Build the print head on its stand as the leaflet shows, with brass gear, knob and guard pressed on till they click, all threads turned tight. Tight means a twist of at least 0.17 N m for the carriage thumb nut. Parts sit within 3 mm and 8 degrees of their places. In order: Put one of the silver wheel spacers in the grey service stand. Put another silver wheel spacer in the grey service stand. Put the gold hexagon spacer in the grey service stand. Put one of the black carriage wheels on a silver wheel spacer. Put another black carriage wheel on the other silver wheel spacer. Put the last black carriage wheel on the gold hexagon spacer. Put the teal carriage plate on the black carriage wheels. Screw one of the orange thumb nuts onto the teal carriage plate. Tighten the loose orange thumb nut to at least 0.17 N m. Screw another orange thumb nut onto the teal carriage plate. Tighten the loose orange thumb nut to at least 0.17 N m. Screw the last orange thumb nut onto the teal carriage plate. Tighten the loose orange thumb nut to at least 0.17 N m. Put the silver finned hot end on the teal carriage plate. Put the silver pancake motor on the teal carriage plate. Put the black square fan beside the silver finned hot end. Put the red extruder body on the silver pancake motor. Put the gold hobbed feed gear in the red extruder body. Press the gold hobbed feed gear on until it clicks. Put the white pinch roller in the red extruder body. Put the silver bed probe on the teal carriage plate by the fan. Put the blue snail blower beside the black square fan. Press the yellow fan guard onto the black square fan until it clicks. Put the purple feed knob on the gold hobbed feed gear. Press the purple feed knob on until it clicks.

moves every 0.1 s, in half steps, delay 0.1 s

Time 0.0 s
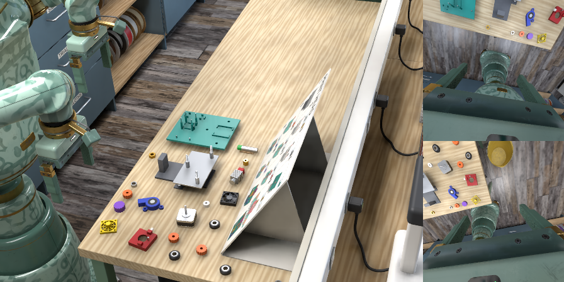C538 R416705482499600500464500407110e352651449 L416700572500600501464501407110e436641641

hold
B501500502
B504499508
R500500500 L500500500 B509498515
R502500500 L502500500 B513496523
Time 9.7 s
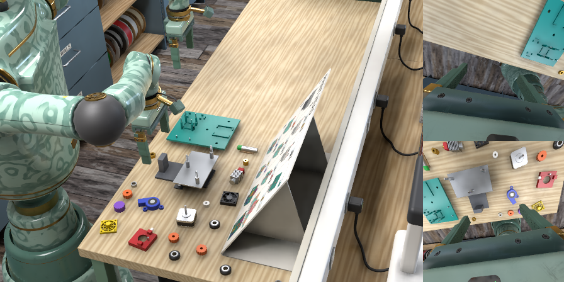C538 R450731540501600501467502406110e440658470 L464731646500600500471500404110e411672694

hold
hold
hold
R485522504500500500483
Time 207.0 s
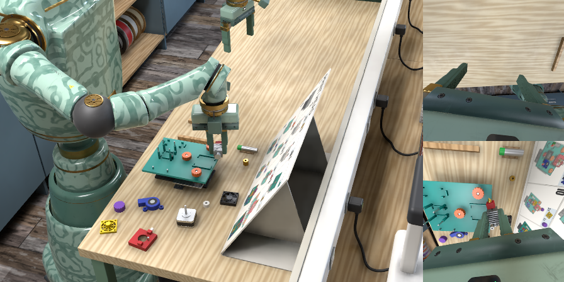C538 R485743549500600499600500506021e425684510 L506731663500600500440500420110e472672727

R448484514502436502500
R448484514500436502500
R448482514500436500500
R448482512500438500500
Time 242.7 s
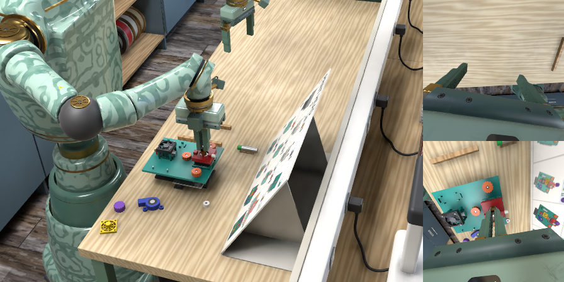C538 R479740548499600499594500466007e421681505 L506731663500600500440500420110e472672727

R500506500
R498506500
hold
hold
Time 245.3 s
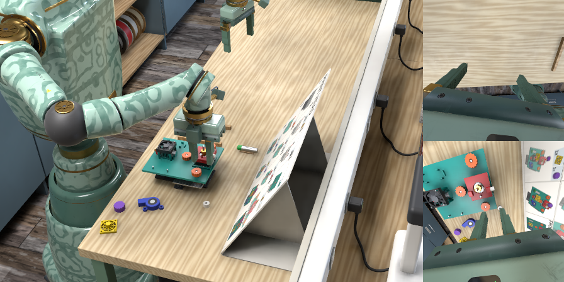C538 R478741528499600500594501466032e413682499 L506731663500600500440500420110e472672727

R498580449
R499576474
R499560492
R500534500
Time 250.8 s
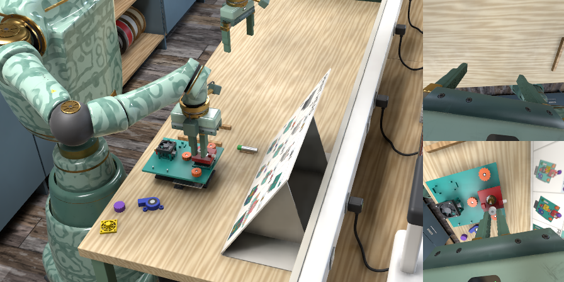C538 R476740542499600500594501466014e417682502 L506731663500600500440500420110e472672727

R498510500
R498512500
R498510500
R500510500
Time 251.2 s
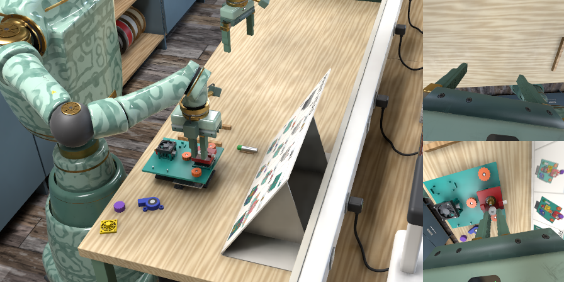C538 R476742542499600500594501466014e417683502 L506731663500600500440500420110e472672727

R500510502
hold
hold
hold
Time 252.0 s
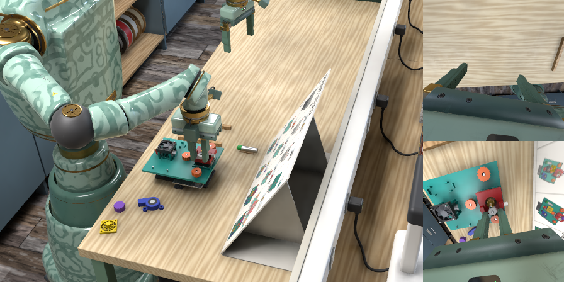C538 R476744542499600500594501466020e417684502 L506731663500600500440500420110e472672727

hold
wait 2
R500470500
R503444504500504500500
R518444520500520500500
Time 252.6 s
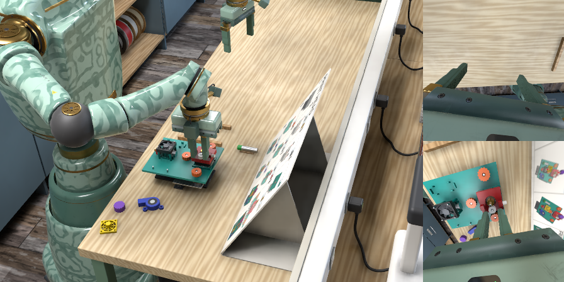C538 R477738542499600500594500465020e417681502 L506731663500600500440500420110e472672727

R534464538500540500503
R541492545500552500500
R541516545500558500500
R537526541500560500500
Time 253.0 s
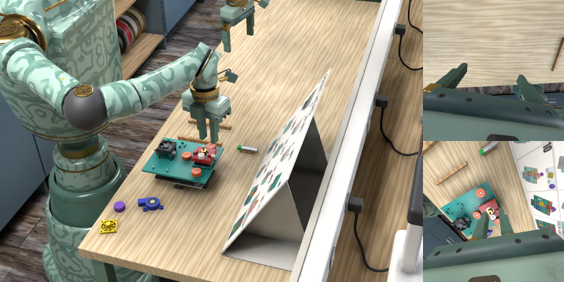C538 R484735550499600499579500439023e424677507 L506731663500600500440500420110e472672727

R534528538500558498500
R532526536500558498500
R532526536500558500503
R534526536500558500500
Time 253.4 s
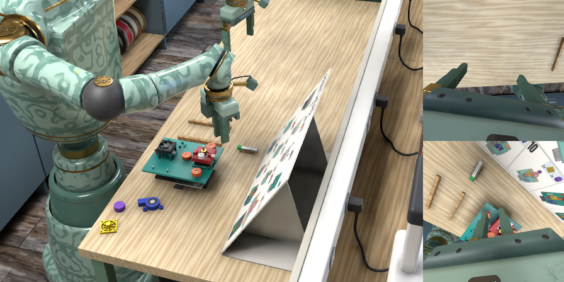C538 R491741558499600499546500411023e432677516 L506731663500600500440500420110e472672727

R534526536500558498500
R534526536500558498500
R536528539500558498503
R539530543500558498500
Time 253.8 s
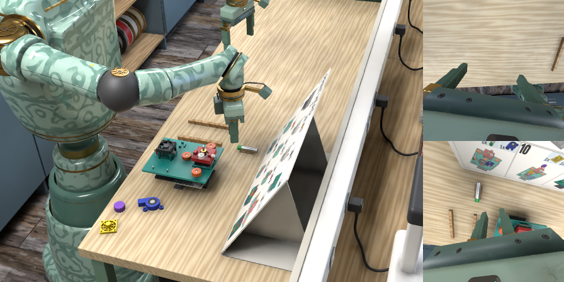C538 R499747566499600499504499400029e439679526 L506731663500600500440500420110e472672727

R541534545500554500500
R530538536500540500500
R517538522500526498500
R507524509
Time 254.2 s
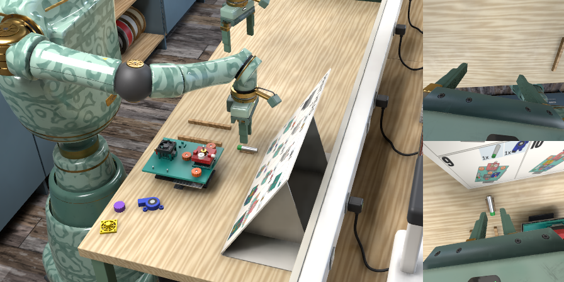C538 R507756574499600499468499405029e445684542 L506731663500600500440500420110e472672727

R502508502
hold
R500500500500500500500
hold
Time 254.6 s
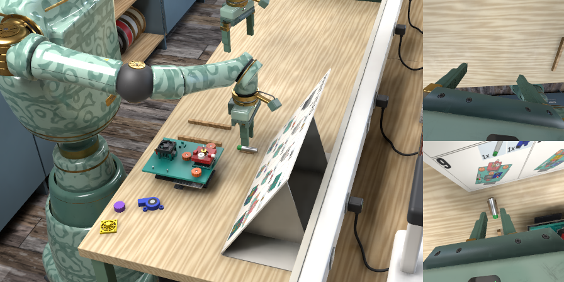C538 R507757575499600499467499406029e445685543 L506731663500600500440500420110e472672727

hold
R498516502
R498534500
R498538500
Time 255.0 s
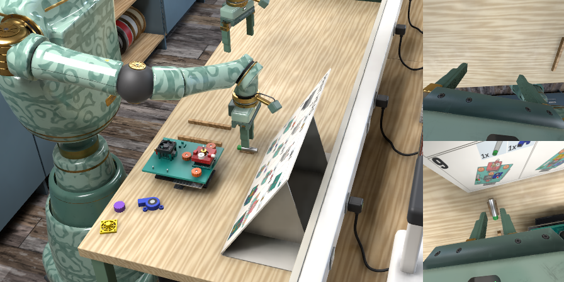C538 R507761575499600499467499406029e445687544 L506731663500600500440500420110e472672727

R498528500
R498514502
R500504500
hold
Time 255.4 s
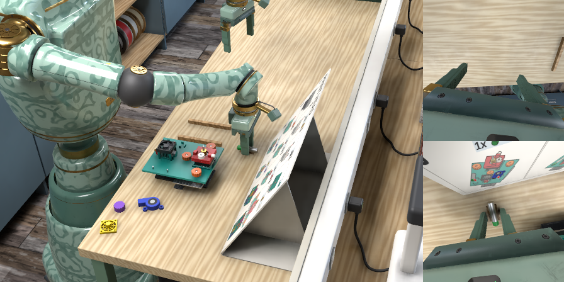C538 R507764575499600499467499406029e444689545 L506731663500600500440500420110e472672727

hold
R498498500500500500479
hold
hold
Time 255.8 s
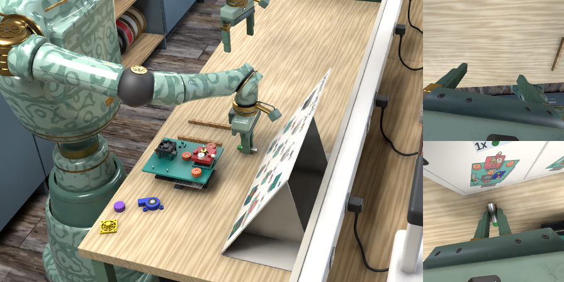C538 R507764575499600499467499406013e444689545 L506731663500600500440500420110e472672727

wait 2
R500500500500500500495
R500500500500500500504
R498500500
hold
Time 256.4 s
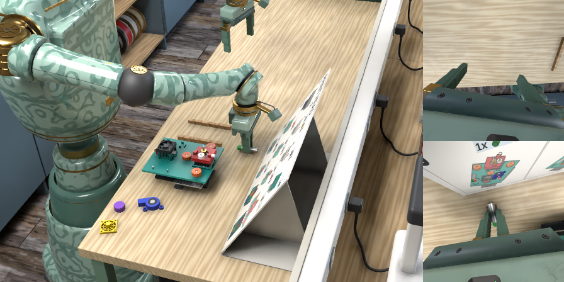C538 R507765575499600499467499406013e444690546 L506731663500600500440500420110e472672727

hold
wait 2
R498476500
R494452499
R476436497
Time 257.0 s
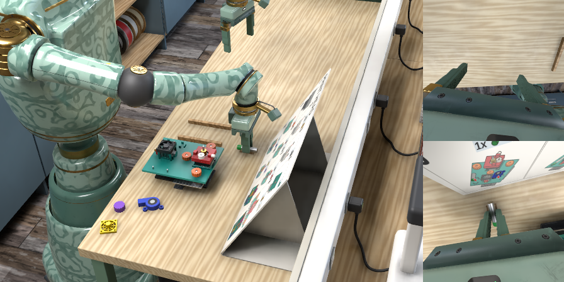C538 R507761575499600499467499406013e444687543 L506731663500600500440500420110e472672727

R453436492e486450434
R427450489
R407468487
R397480486
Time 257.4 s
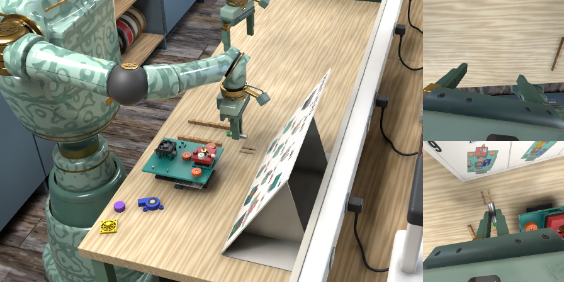C538 R495750573500600499467499406013e439678527 L506731663500600500440500420110e472672727

R395482485
R397482486
R397482486
R405484489
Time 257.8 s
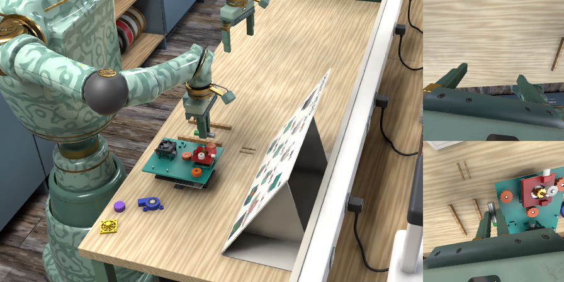C538 R476747570500600499467500406013e432674516 L506731663500600500440500420110e472672727

R419490490
R446508494
R472522497
R490518499
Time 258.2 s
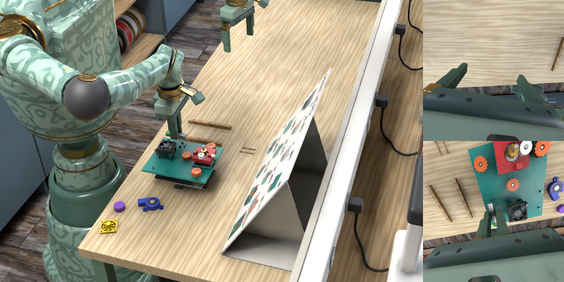C538 R460745568500600500467500406013e425671508 L506731663500600500440500420110e472672727

R496506500
hold
hold
hold
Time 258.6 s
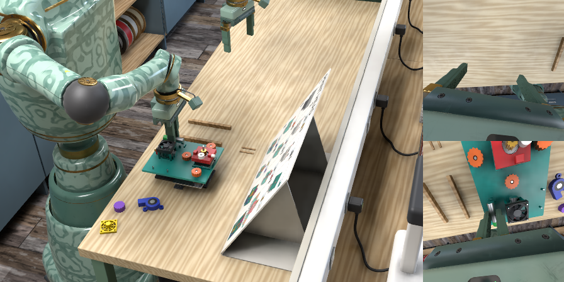C538 R458747568499600500466499406013e425672507 L506731663500600500440500420110e472672727

R500500500
R498502500
R498506500
R498508500
R500508500
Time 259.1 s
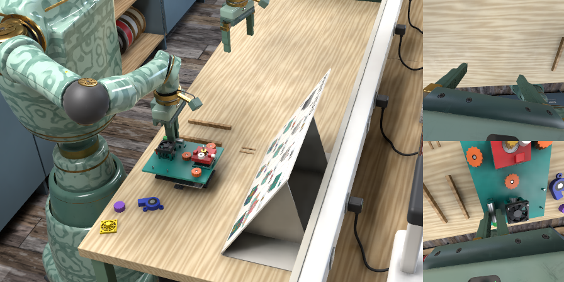C538 R458749568499600500466499406013e425673507 L506731663500600500440500420110e472672727

R500508500
R498508500
R498506500
R498504500
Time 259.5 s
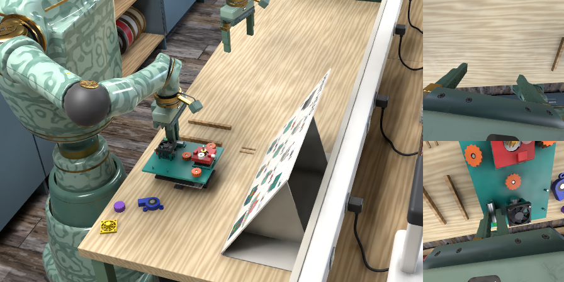C538 R458750568499600500466499406013e425674508 L506731663500600500440500420110e472672727

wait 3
R498500498
hold
R498500498500500500510
R498500498500500500507
hold
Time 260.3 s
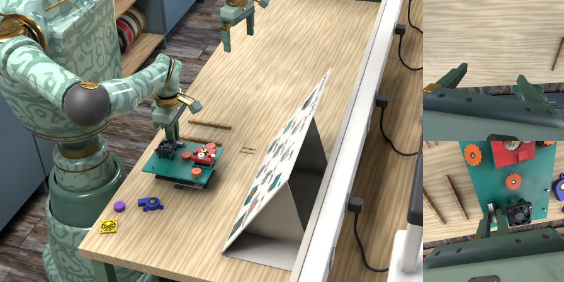C538 R458751568499600500466500406022e425675507 L506731663500600500440500420110e472672727

hold
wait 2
R500470500
R498440496
R492422479498506500500
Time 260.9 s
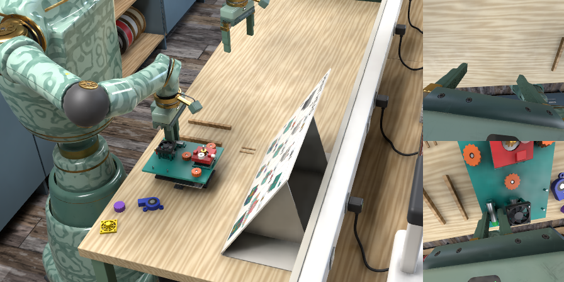C538 R458746567499600500466500406020e424670507 L506731663500600500440500420110e472672727

R485424458498514500510
R478456431500522500500
R472494410502528500509
R468518399500534502500
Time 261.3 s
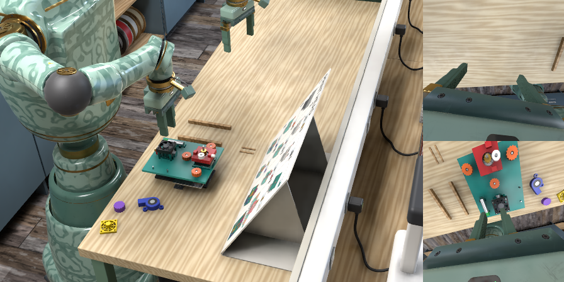C538 R455735557500600500455500411039e412664498 L506731663500600500440500420110e472672727

R468526399500536502509
R469530402500534500500
R471536406498530500503
R477554425498526500500
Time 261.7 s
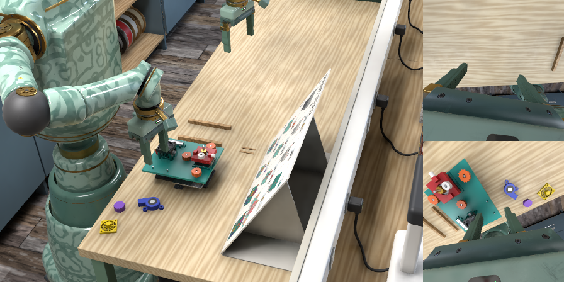C538 R448740535500600500434500425051e393668489 L506731663500600500440500420110e472672727

R482570448500518500500
R491568473500510502500
R497556492
R500532500
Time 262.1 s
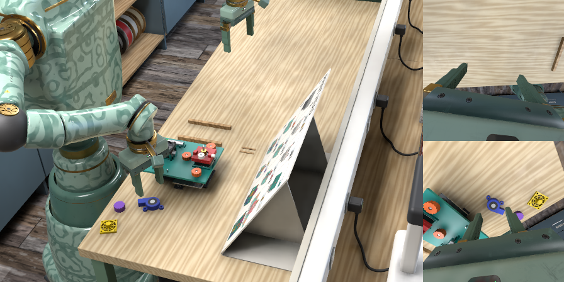C538 R445754526498600500426499433051e390674488 L506731663500600500440500420110e472672727

R500510500498500498500
hold
hold
R500514502
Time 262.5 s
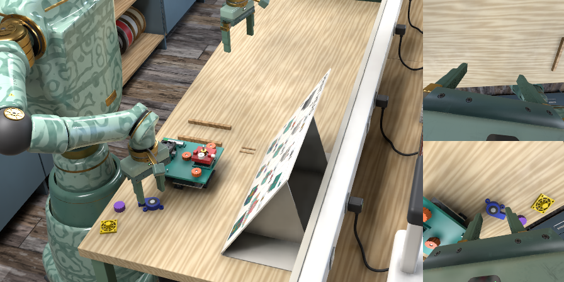C538 R445757526499600500426499433051e390675488 L506731663500600500440500420110e472672727

R500530502
R498532500
R498524500
R500512500
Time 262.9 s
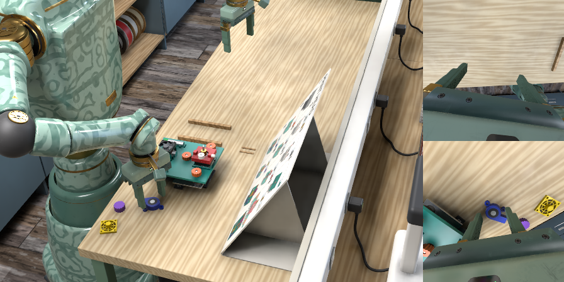C538 R445762526499600500426499433051e391677489 L506731663500600500440500420110e472672727

hold
hold
R498500502500500500478
hold
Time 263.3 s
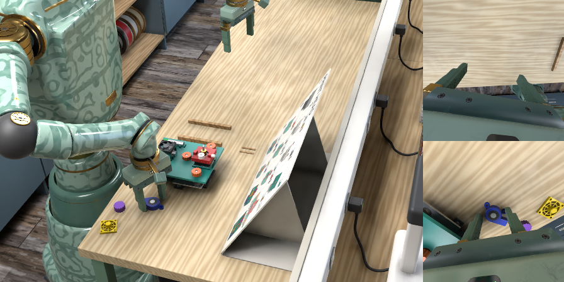C538 R445763526499600500426499433051e391678489 L506731663500600500440500420110e472672727

hold
R500498500
hold
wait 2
R498478500
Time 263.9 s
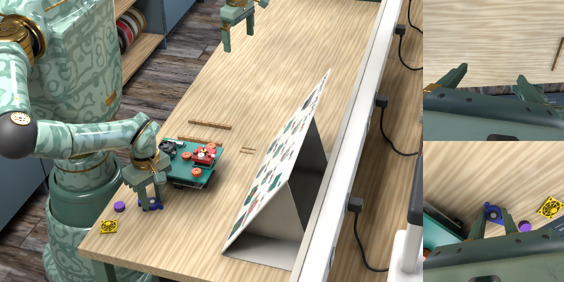C538 R445763526499600500426499433034e391678489 L506731663500600500440500420110e472672727

R500452500
R502430504500506500500
R504420515500516500500
R512428538500534502500
